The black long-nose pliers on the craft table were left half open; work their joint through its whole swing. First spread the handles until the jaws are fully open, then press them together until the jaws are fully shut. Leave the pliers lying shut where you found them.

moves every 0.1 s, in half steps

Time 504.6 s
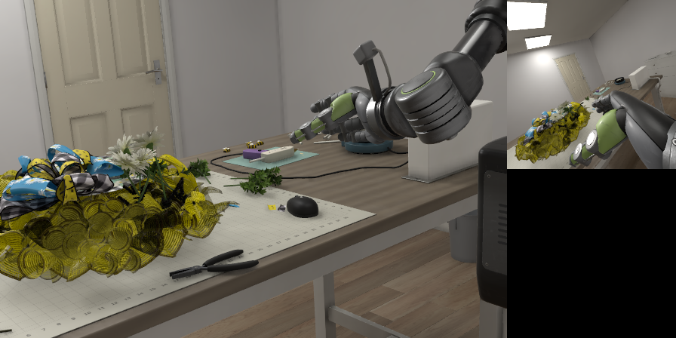C514 R516541477414538535534489593083t516498613i525600610m507602614r489602610l471598591e596505488

hold
Ri499500500m500499500
Ri497500500m499483499r499492502l500498501
Ri495500500m499459487r498467499l501481506
Ri494500499m500452466r499447479l502457498
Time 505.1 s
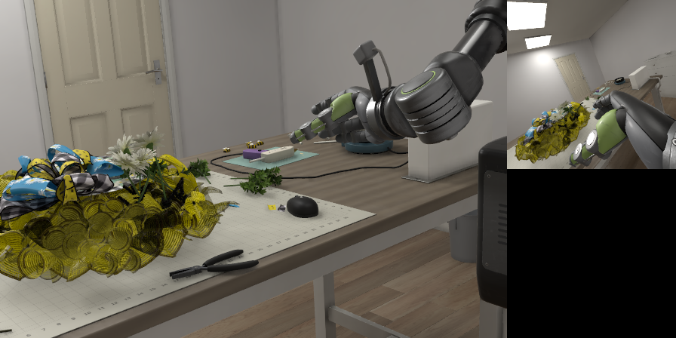C514 R516541477414538535534489593072t516498613i521600610m506572608r487579612l471586595e596505488

Ri495500499m500468463r500455457l503450477
Rm501488470r501479457l503467463
Rm501497489r501497473l501489469
Rm500499495l500500485
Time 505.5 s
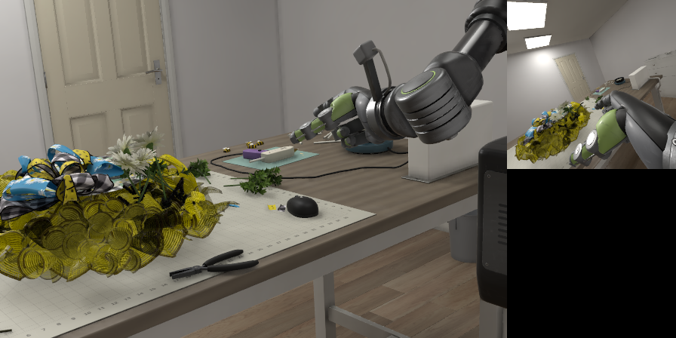C514 R516541477414538535534489593061t516498613i517600609m506550574r488546566l474544561e596505488

Rm500500497
R495504513500498498500t500506500i499495502
R489512531500492496500t500512500i499490503
R483526560497486494500t500511500
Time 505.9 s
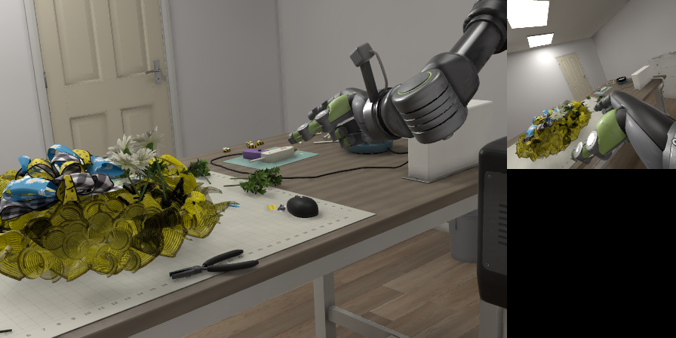C514 R514543481414539532530488595050t516506614i516594611m506550571r488546564l474544558e597505490

R477540583495480492500t500511500i500491502e512524589
R474550595495478491500t500511500i500491502e517534601
R475558597497478488500t500510500i500491502e526536590
R478560593497478488500t500509500i500490501
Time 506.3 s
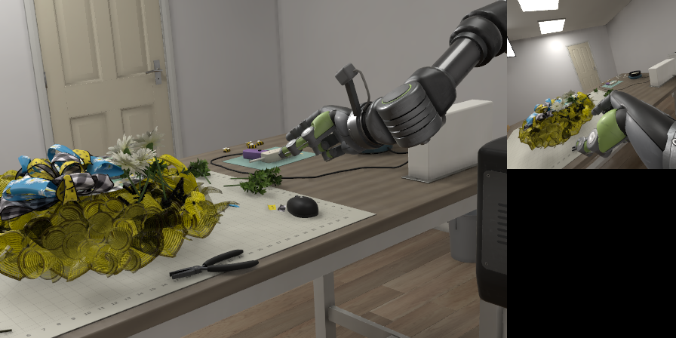C514 R509554500413546518514490598033t516518614i517583613m506550571r488546564l474544558e601511508

R480562589497476488500t500507500i501489501
R479564587497476490500t500507500i501491501
R479568587497478490500t500509500i501490500e534536549
R479570583495478489500t500511500i501490500e529536541
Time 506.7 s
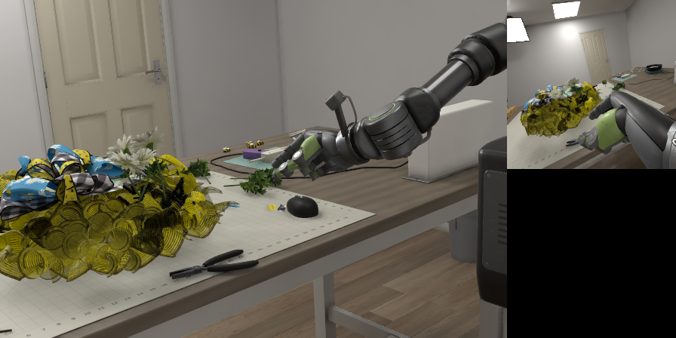C514 R504568518415553502497492600017t516527614i518571613m506550571r488546564l474544558e608519521

R477570581495478489500t500510500i501495500e523540540
R477572581497476490500t500505500i501496500
R477574579497476490500t500505498i500497500r500500499
R474576575497478490500t502518493i502484496m500500498r500500498l500500498
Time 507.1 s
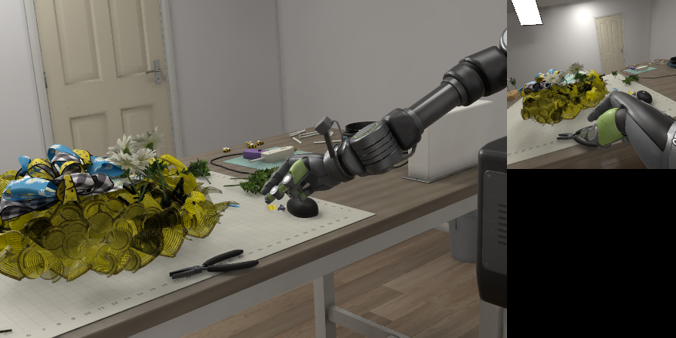C514 R500584534421559486479496598005t516536613i519565613m506550571r488546564l474544558e611528529

R470578572497478488500t500504499i500498500m500499500r500500499l500500499
R467580566497478488500t500497502i500504501m500500501
R463580562497478490500t499493503m500500501r500500501l500500501
R464574552497480492500i499505501
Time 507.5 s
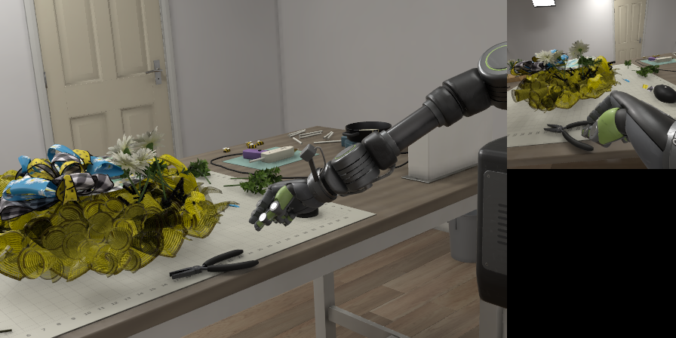C514 R493601547429565472464501593004t516536613i519564613m506550571r488546563l474544558e606537533

R466562540499484492500
R473542525499488494500
R479526512500492498500
R489512505500496500500
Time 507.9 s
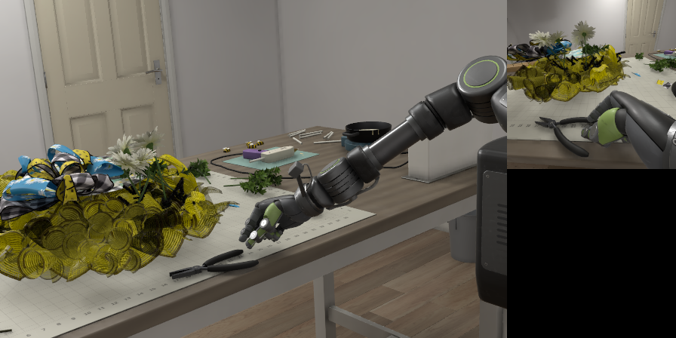C514 R488611551434567465456504590005t516536613i519565613m506550571r488546564l474544558e598542534

hold
hold
hold
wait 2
R498496496
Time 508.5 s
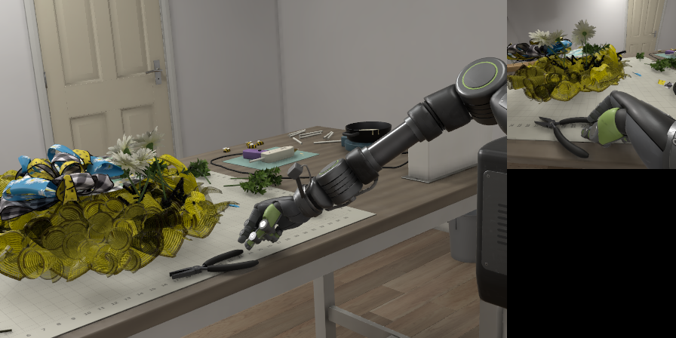C514 R488611552434567465456504590005t516536613i519565613m506550571r488546564l474544558e597543534

hold
hold
hold
R495502494502500496500
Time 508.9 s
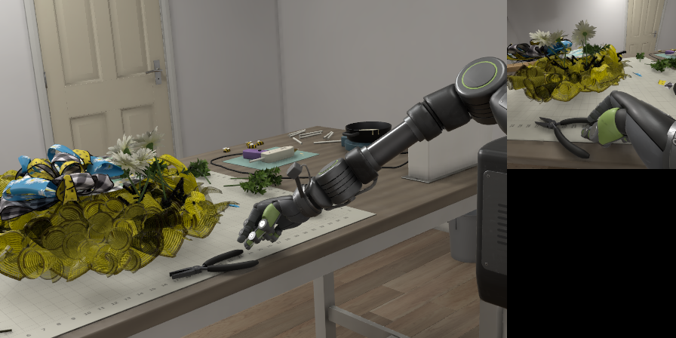C514 R488610552434567465456504590005t516536613i519565613m506550571r488546564l474544558e597543534

R489506493505500491500
R485514492508500485500
R487520491508500483500
R491520493506500485500
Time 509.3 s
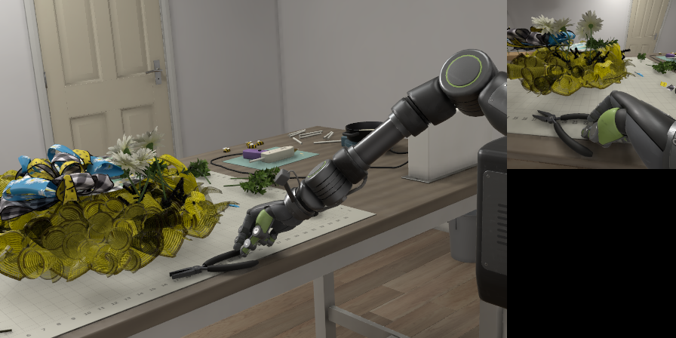C514 R485614551441575468456504590005t516536613i519565613m506550571r488546564l474544558e588538528

R496516496505502491500
R500512498
R502508498t500497500i500502500
R502504498500498500500t500492500i499508501
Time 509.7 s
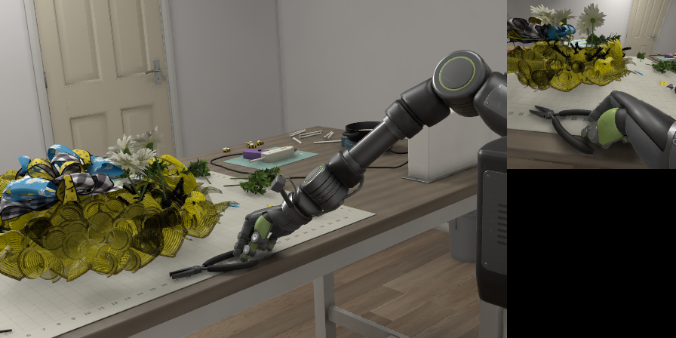C514 R485617550443576470457504590006t516535613i519565613m506550571r488546564l474544558e585538526

R500500500t500487500i498513501
R498498502500496500500t500483500i498518500
R498498500500494500500t500486500i498515500
R498500502500494500500i499512499
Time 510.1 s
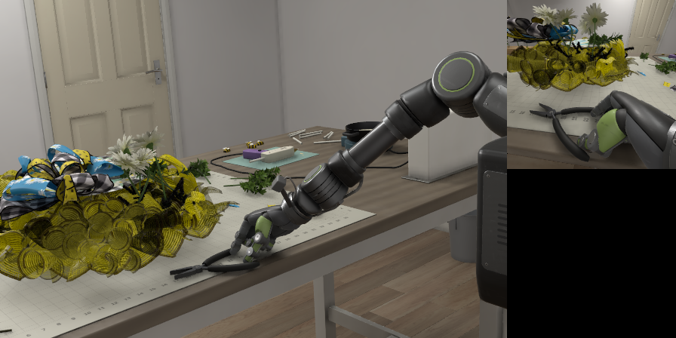C514 R485617551444576468454504589031t516519614i517582613m506550571r488546564l474544558e585538526

R498500504500494500500t500495500
R498498504500494500500i499505499
R498498502t500499500i499502500
R498498500500498500500t500497500i499504499
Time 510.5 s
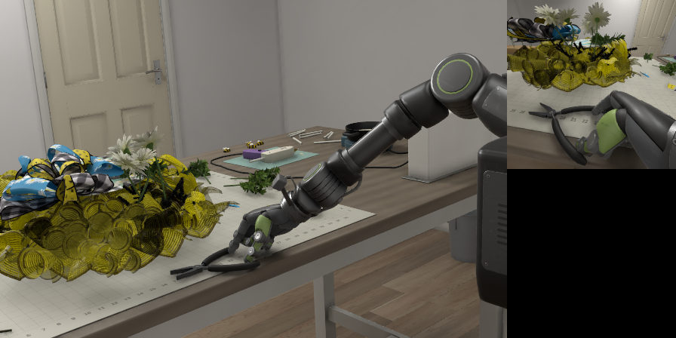C514 R485617552445576466451504587036t516515614i516586612m506550571r488546564l474544558e584539526

Rt500498500
hold
Rt500497500
Rt500501500i500502500
Rt501506499i501497500m500500498r500500498l500500498
Rt501511499i501492501m500500497l501500498
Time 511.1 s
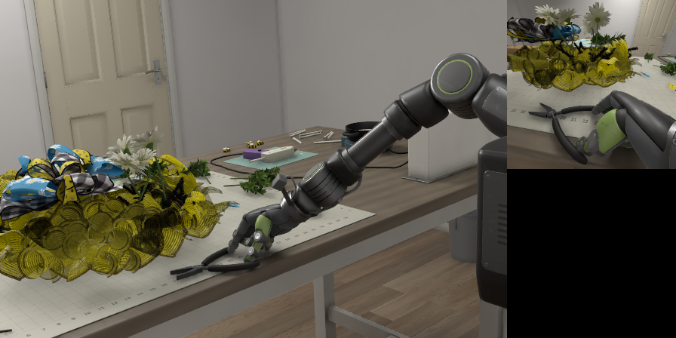C514 R485617552445576466451504587033t516518613i517585612m506550570r488546563l474544557e584539526

Rt500496500i499500500m500500501r500500501l501500500
Rt499497501i499504500m500500502r500500501l500500501
Rt499496500i499500500m500500502
R500494498t500501500i500499500
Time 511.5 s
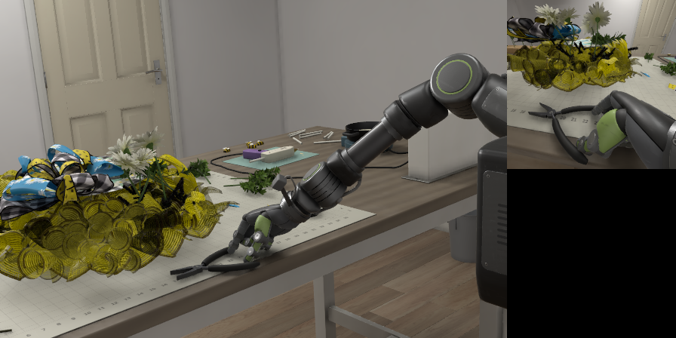C514 R484617552445576466451504587033t516518613i516585613m506550571r488546563l474544558e584539526

R500488498t500501500
R500484496t500499500
R500488496t500498500
Re504502504
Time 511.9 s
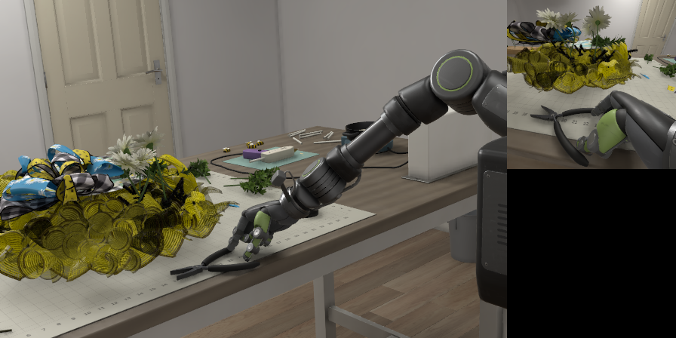C514 R484615552445576466451504587033t516517613i517582613m506550571r488546563l474544558e584537525

Rt500498500
Re514510515
Re518516520
Re523524526
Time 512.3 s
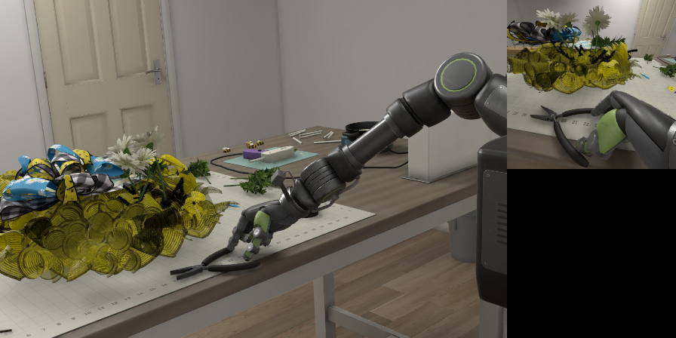C514 R484615552445576466451504587034t516516613i517582613m506550571r488546563l474544558e586539527

R498494496502500498500t500497500i500504499e516520518
R491482493504500496500t500492500i500510498e500494496
R485474490505500491500t500487500i500514497
R476476485507500491500t500485500i500516496
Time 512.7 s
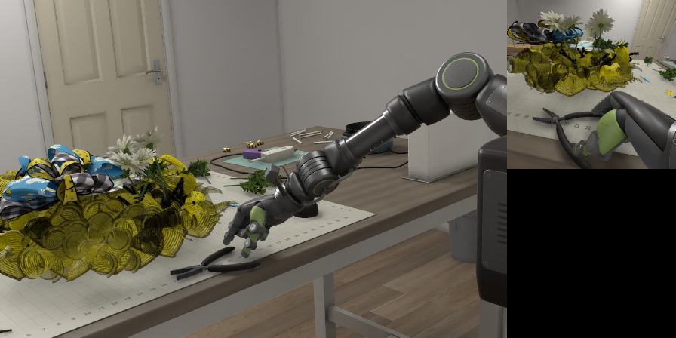C514 R483612551448579467451504587044t516509614i517588612m506550571r488546563l474544558e586539528

R472486483507500489500
R470494481507500489500
R470498483505500491500
R474500485505500493500
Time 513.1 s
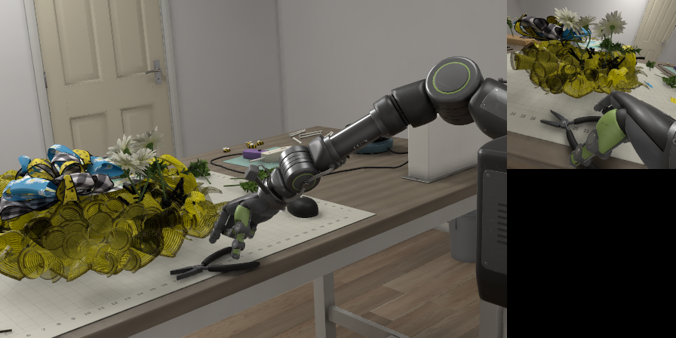C514 R476611548454584471451504587059t516498613i517596610m506550571r488546563l474544558e581541525

R481500488503500494500
R487498491
R493500495502500498500
hold
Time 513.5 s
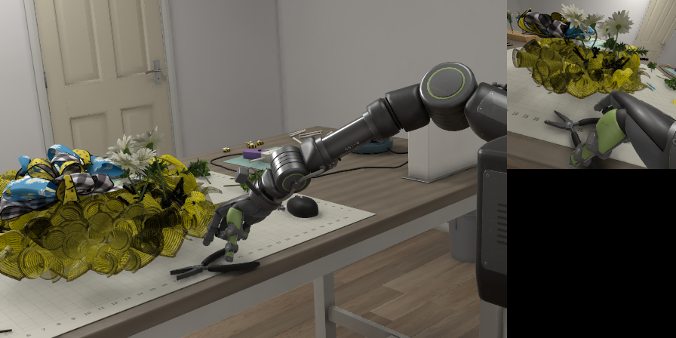C514 R474611546457586472451504587059t516498613i517597610m506550571r488546563l474544558e578543524

hold
hold
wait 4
R500504498502500498500
R498510498502498496500
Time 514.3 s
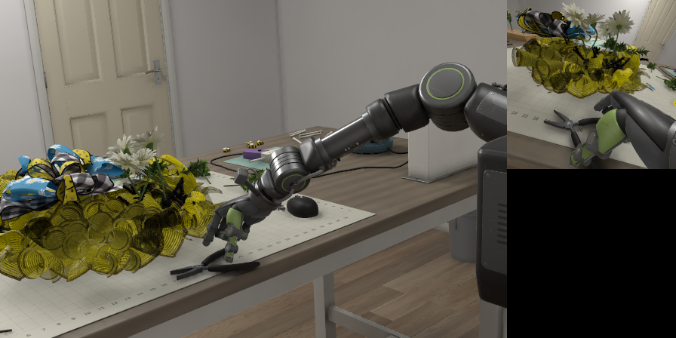C514 R474611547457586473451504587059t516498613i517597610m506550571r488546563l474544558e578543523

R498518498503498494500
R500522496505498493500
R500518496505500493500
R500512496
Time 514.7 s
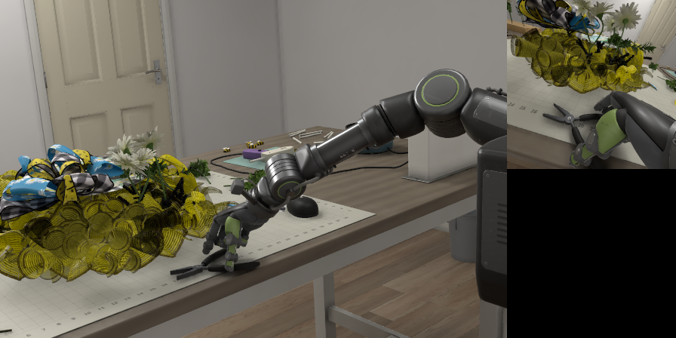C514 R473616546462589475451504587059t516498613i517597610m506550571r488546563l474544558e576545523

R500506498502500498500
hold
hold
Rt501503500i500496501
Rt501508500i500491502
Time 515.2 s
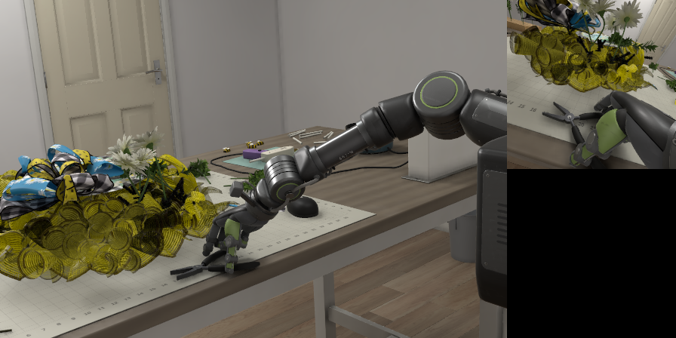C514 R473617547462589475451503587058t516499613i517596610m506550571r488546563l474544558e575546522

Rt500511500i499488503
Rt500511500i500488502
R502498498t500511500i500501500
Rt500501500i500499500
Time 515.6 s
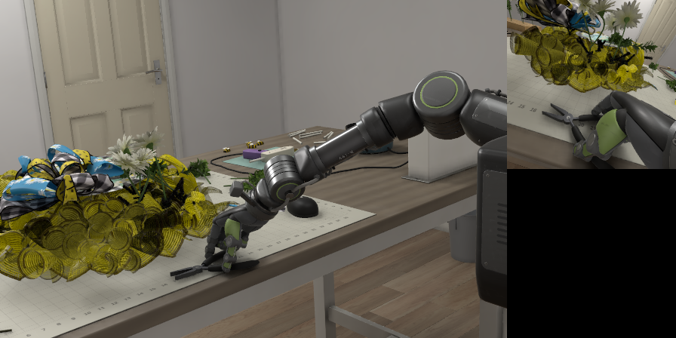C514 R473617547462589475451503587041t516510614i517585613m506550571r488546563l474544558e575546522

Rt500502500i500495500m500500498r500500499l500500499
Rt500508500i500488501m500499497r500500497l501500498
hold
Rt501510499i501491500m500500497l501500498
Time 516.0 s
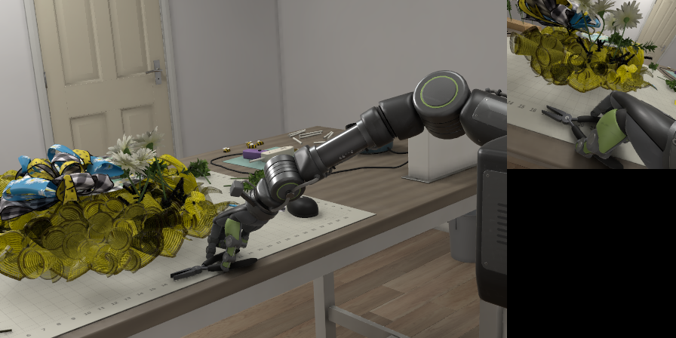C514 R473617547462589475451503587032t516516614i517578613m506549568r488546561l475544556e575546522

Rt501511499i501489500m500500497r500500498l500500498
Rt500511498i501489499r500500498l500500498
Rt500510498i501490499m500500497r500500498l500500498
Ri501491499r500500498l500500498
Rt501506499i501494499m500500498r500500498l500500498
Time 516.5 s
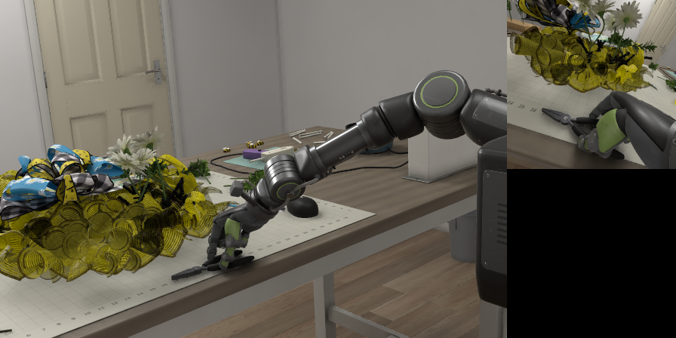C514 R473616547462589475451503587024t516521613i518573613m506550564r488546558l475544553e575546522

Rt500504500i500496500m500501498r500501498
Rt500502500i500497500m500501500r500501499l500501500
Rt500502500i500498500m500500502r500501501l500501501
Rt500501500i500498500r500500502l500500502
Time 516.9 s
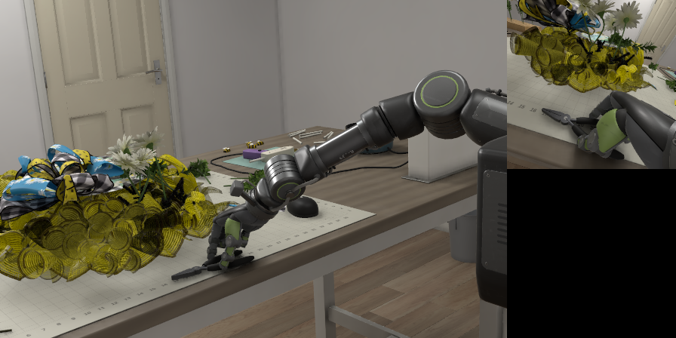C514 R473616547462589475451503587025t516520613i518573613m506550564r488547557l475545553e575546522

Ri500499500m500500503r500500503l500500502
Rt501501500m500500503l500499502
Rt500501500m500500501r500500501l500500501
R500496498t500501500i500499500m500500498r500500498l500500499
R500490498t500499500i500501500m500500498r500500498
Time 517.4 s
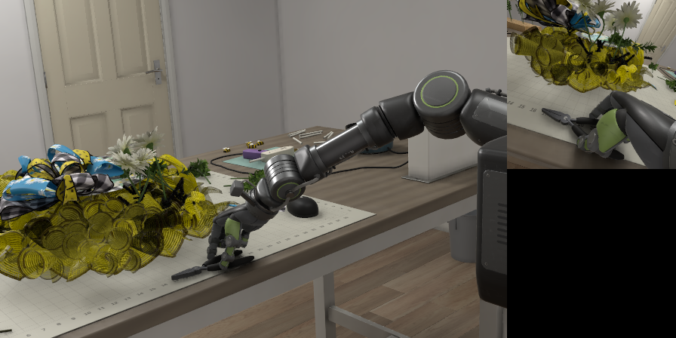C514 R473616547462589475451503587026t517519613i518574613m506550566r488547559l474544554e575546522

R502484498t500498500i500502500
R504472496t500497500i500503500
R508462495498500502500t500493500i499510500m500500502r500500502l500500501
R515450492495500507500t500489500i499515499r500501503l500500502
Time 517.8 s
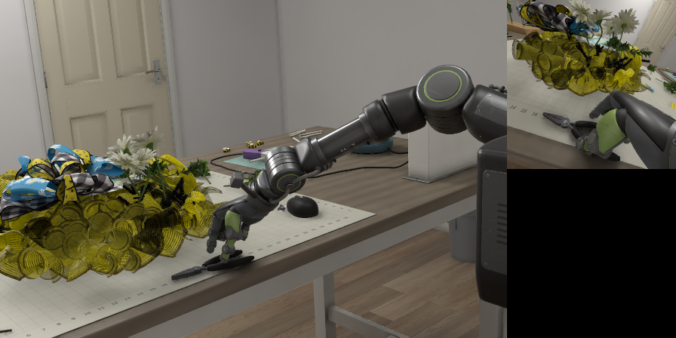C514 R474611546462589475451504587030t516516614i518576613m507550565r488547558l474544553e577543523

R525444487491500513500t500485500i499518498r500500503l500500503
R538436484488500519500t500485500i500518497m500500502r500499504l500500503
R554434476485500524500i500514497m500500504l500500503e571438506
R565438471483500528500e578432495
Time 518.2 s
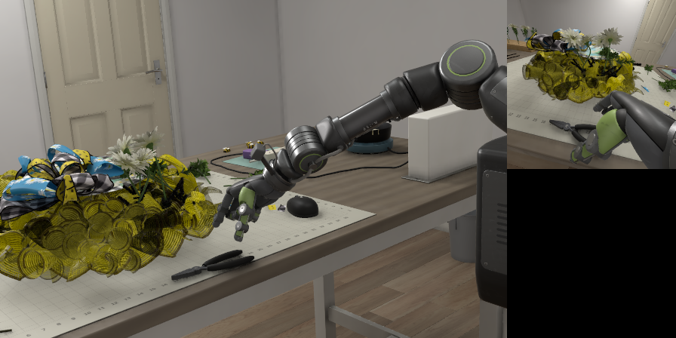C514 R481599543451581468450504587057t516500614i517596610m507550568r488546563l474544557e589532525

R573444466481500528500
R568456464481498524500
R557468470484498520500
R544478479490498515500
